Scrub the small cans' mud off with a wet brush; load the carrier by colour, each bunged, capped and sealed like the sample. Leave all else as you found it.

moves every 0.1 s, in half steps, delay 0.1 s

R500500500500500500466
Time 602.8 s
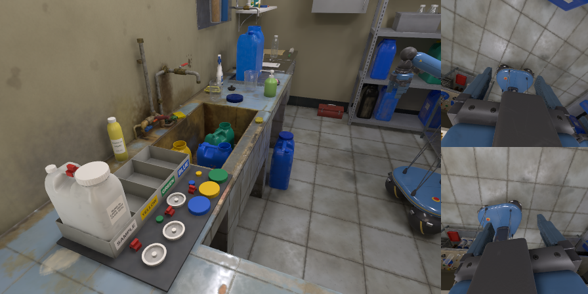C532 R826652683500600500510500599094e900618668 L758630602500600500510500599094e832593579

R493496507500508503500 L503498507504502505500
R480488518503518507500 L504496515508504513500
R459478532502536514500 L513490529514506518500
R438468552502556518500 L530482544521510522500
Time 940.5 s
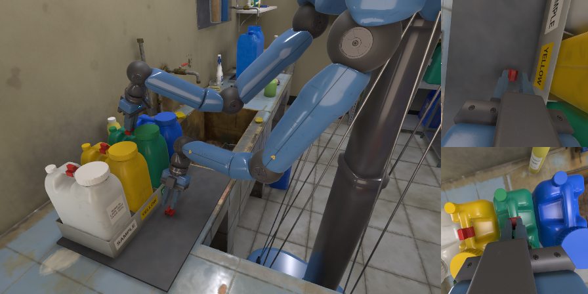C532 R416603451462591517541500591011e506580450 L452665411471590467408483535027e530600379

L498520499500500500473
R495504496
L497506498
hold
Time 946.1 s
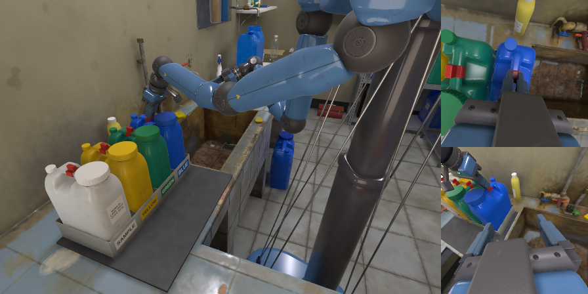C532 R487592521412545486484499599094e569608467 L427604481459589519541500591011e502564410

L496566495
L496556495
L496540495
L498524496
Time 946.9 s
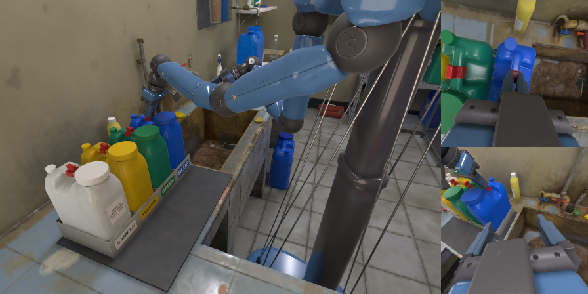C532 R485593522412545486484500599094e569608467 L426604481462591517541500591011e502564410

L501492496
hold
hold
hold
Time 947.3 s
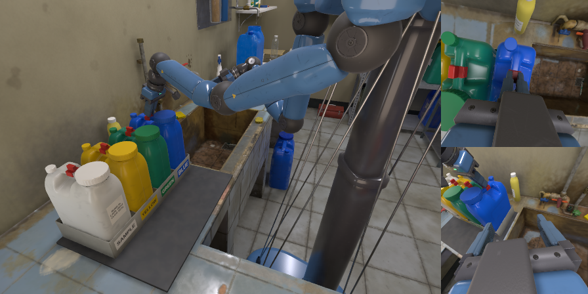C532 R485593522412545486484500599094e569608467 L426602481462591517541500591011e502563411

hold
L499506494
L501512496
L501514496
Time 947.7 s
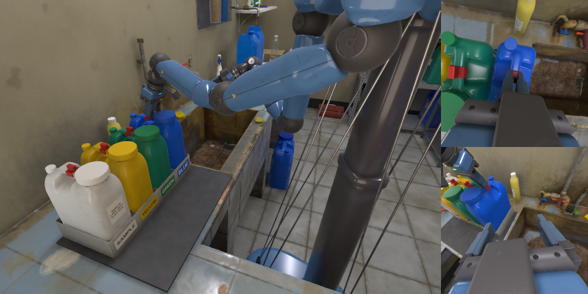C532 R485593522412545486484500599094e569608467 L426603481462591517541500591011e502563411

L501512496500500497516
L501512496
hold
hold
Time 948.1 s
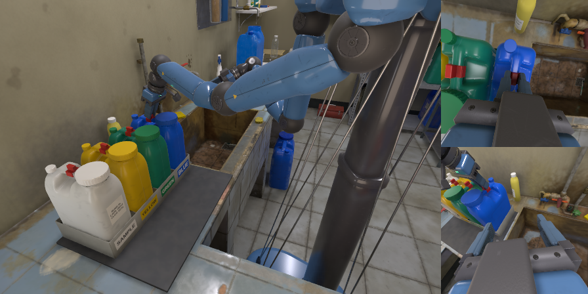C532 R485592522412545486484500599094e569608467 L427604481462591517541500591025e502564410

L495506496
L496496495498500499500
L496482495
L497458490
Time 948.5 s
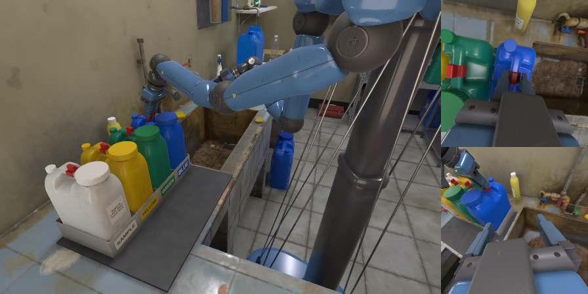C532 R485593522412545486484500599094e569608467 L426603481463591516541500591027e502563411

L501440481502500501540
L509432460504500505540
L517434436504500508540
L520446414505498511540
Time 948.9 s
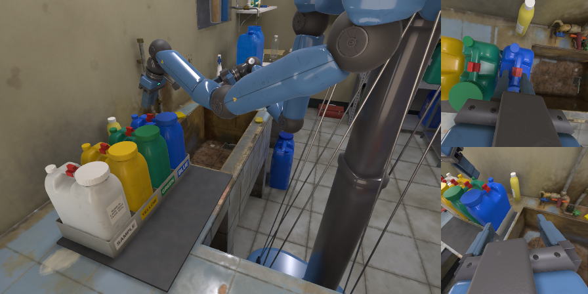C532 R485593522412545486484500599094e569608467 L428589475460590518541500591027e502565409

L524458402507498515540
L526466395507500517540
L527470394509500519533
L527470394509498519500
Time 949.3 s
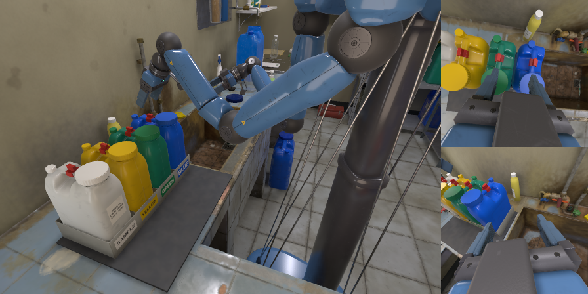C532 R485593522412545486484500599094e569608467 L435578454449583523541500591067e508580398

L526472395509498519500
L525474400508498520500
L523476406506498519500
L515482427505498514500
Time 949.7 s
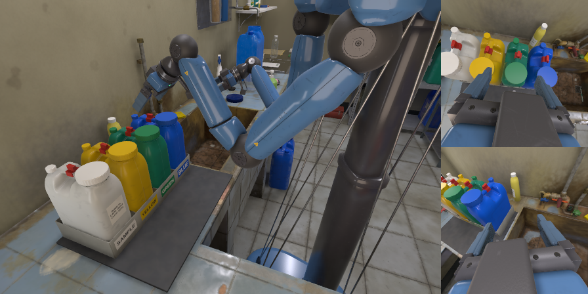C532 R485593522412545486484500599094e569608467 L442571433437572528540500592094e516592385

L507492453504498508500
L499500477
L494504491
hold
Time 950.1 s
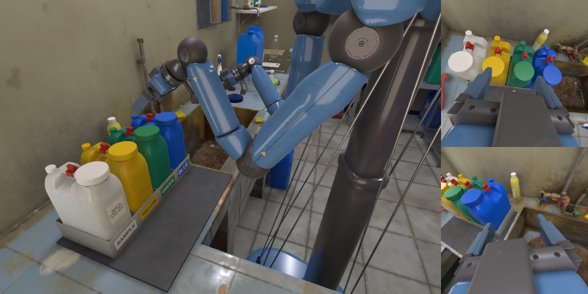C532 R485593522412545486484500599094e569608467 L445568424433568529539500592094e520596379

hold
hold
hold
hold
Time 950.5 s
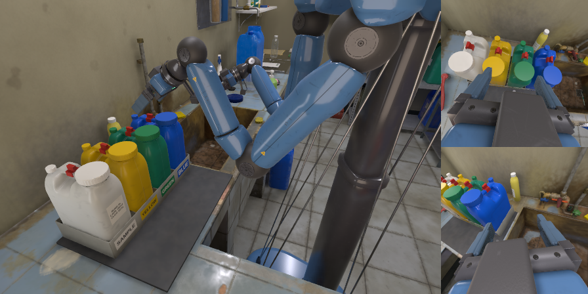C532 R485593522412545486484500599094e569608467 L445568424433568529539500592094e520596379

hold
hold
hold
hold
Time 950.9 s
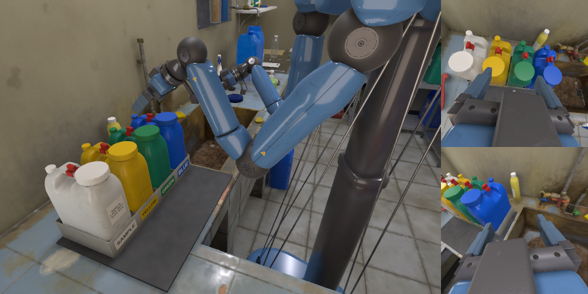C532 R485593522412545486484500599094e569608467 L445568424433568529539500592094e520596379

hold
hold
hold
hold
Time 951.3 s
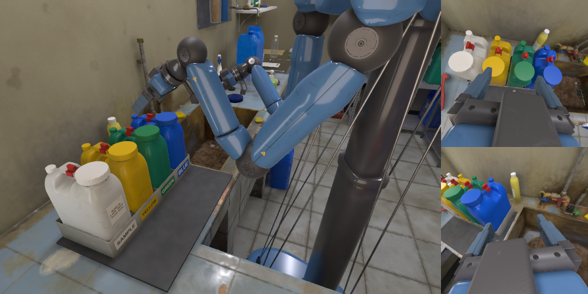C532 R485593522412545486484500599094e569608467 L445568424433568529539500592094e520596379

hold
hold
hold
hold
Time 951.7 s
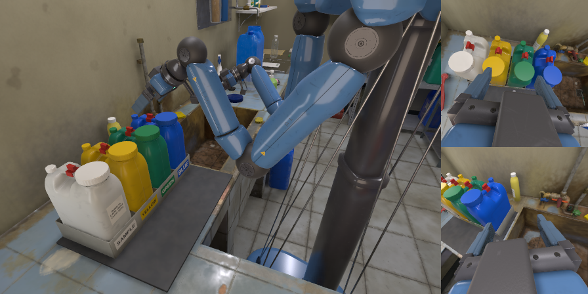C532 R485593522412545486484500599094e569608467 L445568424433568529539500592094e520596379

done
